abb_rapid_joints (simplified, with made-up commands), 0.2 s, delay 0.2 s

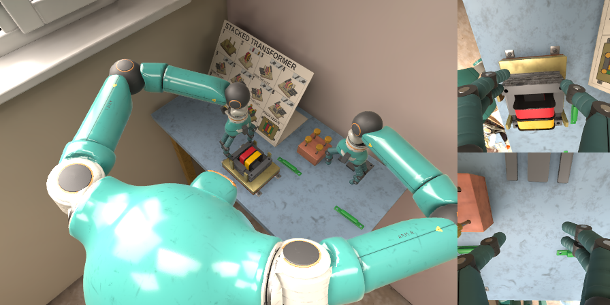R joints 65 71 -61 101 -95 83 -24, 449 -312 74, -1 0 -100, -38 -93 0, 78, tips 0 -48 145, 12 47 147, -12 47 147. L joints 94 38 -84 99 -88 79 46, 419 33 94, -1 0 -100, 83 -55 -1, 75, tips 0 47 146, 12 -41 148, -12 -51 147. Torso joints 485. Base. Camera -96 -183 916, 48 24 -84, 37 -93 -6
T_ROB_R: MoveAbsJ [65.3,71.4,-61.5,101.5,-94.6,83.4,-23.8], v10, fine, tool0;
T_ROB_R: g_MoveTo 77.8;
T_ROB_R: Set_thumb [0.0,-48.2,145.4];
T_ROB_R: Set_index [11.5,46.6,146.9];
T_ROB_R: Set_middle [-11.5,46.8,146.8];
T_ROB_L: MoveAbsJ [93.8,38.2,-83.9,98.8,-88.4,78.9,45.8], v10, fine, tool0;
T_ROB_L: g_MoveTo 75.4;
T_ROB_L: Set_thumb [0.0,46.6,145.8];
T_ROB_L: Set_index [11.5,-40.7,148.0];
T_ROB_L: Set_middle [-11.5,-51.1,146.9];
Set_torso [485.3];
Set_base [0.0,0.0,0.0];

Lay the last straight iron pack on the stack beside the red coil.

T_ROB_R: g_MoveTo 77.6;
T_ROB_R: Set_thumb [0.0,-47.8,145.4];
T_ROB_R: Set_index [11.5,46.9,146.9];
T_ROB_R: Set_middle [-11.5,46.5,146.8];
T_ROB_L: MoveAbsJ [93.7,38.3,-83.9,98.9,-88.4,79.0,45.8], v10, fine, tool0;
T_ROB_L: g_MoveTo 95.4;
T_ROB_L: Set_thumb [0.0,60.1,144.5];
T_ROB_L: Set_index [11.5,-52.6,146.3];
T_ROB_L: Set_middle [-11.5,-52.0,146.5];
